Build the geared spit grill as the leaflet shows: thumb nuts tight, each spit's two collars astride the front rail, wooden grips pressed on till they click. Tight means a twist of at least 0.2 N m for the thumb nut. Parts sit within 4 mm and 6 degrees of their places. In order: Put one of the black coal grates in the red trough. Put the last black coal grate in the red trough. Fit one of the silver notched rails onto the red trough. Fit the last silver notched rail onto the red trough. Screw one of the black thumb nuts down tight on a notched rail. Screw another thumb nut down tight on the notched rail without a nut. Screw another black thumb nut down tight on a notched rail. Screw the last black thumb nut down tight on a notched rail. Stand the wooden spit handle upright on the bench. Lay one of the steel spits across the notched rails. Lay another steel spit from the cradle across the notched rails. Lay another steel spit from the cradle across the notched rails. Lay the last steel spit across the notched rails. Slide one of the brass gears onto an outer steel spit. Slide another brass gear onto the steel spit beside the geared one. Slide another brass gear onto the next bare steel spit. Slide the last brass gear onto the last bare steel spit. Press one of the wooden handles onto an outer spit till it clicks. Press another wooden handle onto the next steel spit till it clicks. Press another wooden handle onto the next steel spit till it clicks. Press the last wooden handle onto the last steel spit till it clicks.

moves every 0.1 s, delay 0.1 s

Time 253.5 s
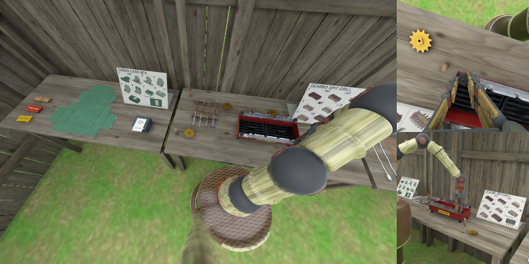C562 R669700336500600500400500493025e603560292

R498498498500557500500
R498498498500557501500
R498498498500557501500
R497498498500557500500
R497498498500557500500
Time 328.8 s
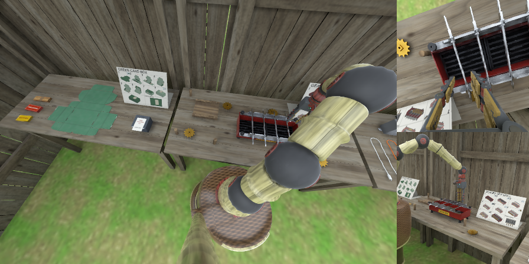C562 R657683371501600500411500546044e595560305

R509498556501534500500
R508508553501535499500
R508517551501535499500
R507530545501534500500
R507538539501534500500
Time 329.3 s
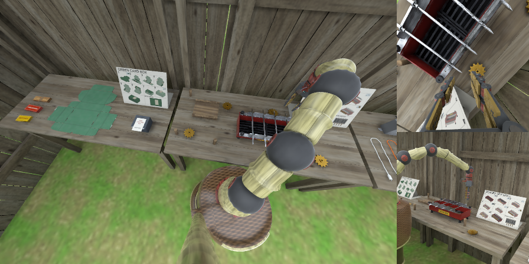C562 R662686398500600499454501589044e601576323

R505541530501531499500
R503536522502527499500
R502525513502519499500
R501515506502512499500
R500506502501505499500
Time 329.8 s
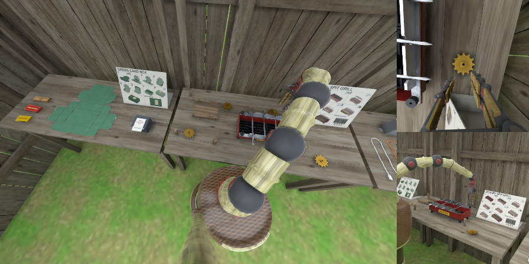C563 R664704413499600499503501600044e606597333

hold
hold
hold
R490509498
R482520497
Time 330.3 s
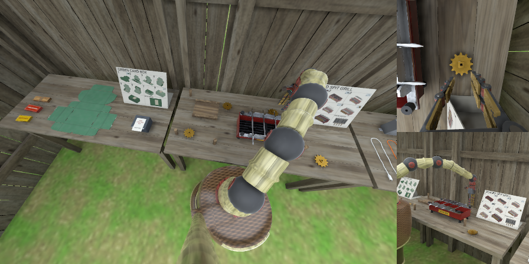C563 R665706414500600500507500600044e606599335

R479529497
R484528499
R491525498
R497518498
R499510498
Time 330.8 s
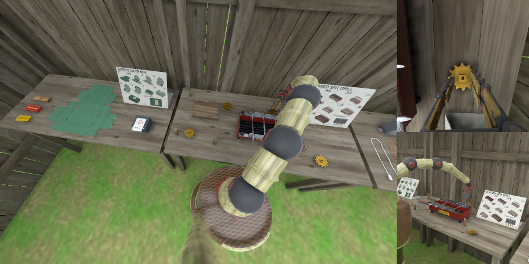C563 R657721414500600500507500600044e604602336

R499506498
R499502499
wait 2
R499498499500500500490
R499498498500500500460
R499498498501500500460
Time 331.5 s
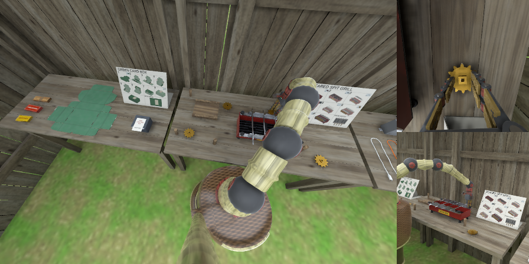C563 R657724414500600500507500600044e604604337

R499498498501500500460e501511501
R499498499500500500500
R499498499500500500461
hold
hold
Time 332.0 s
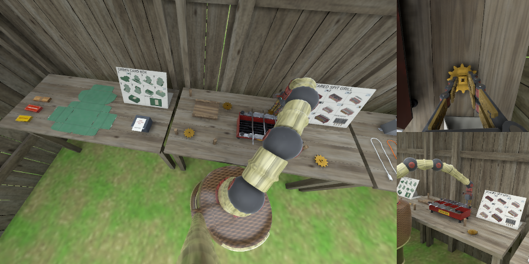C563 R657724414500600500507500600023e604605337

hold
hold
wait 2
R499492499
R499485499
R500474500500500500500
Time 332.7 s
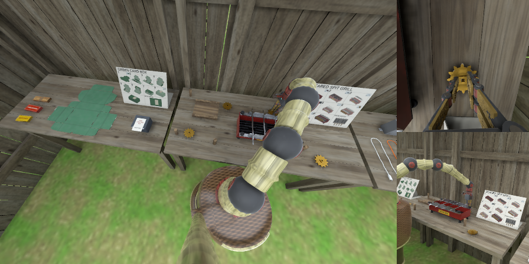C563 R657723414500600500507500600022e604604336

R502466500
R504454502500499500500
R506446503
R507440505500498500500
R507440504
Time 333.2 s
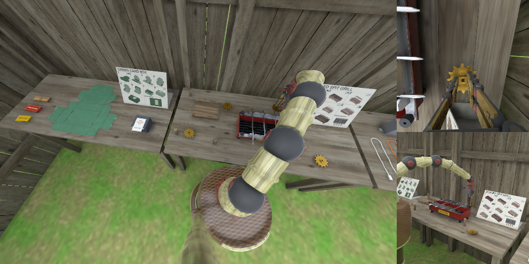C563 R659706415500600501506499600022e603596334

R508441503500498500500
R508440500
R507442491500499500500
R506445482500499500500
R505454467500498500500
